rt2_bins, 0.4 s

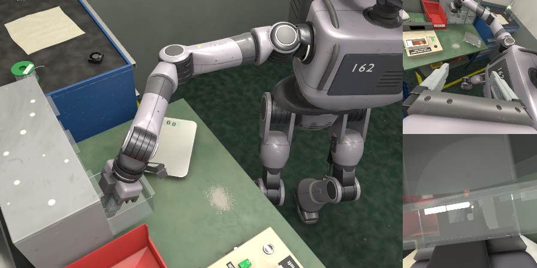R 437 -715 126, 24 -43 -87, -88 -48 0, 18. L 362 28 425, -22 -78 -59, -97 12 21, 94. Camera 842 -561 912, -62 9 -78, 7 100 5

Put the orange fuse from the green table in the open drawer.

0 128 128 128 128 128 128 167 128 128 128 128 128 128 0
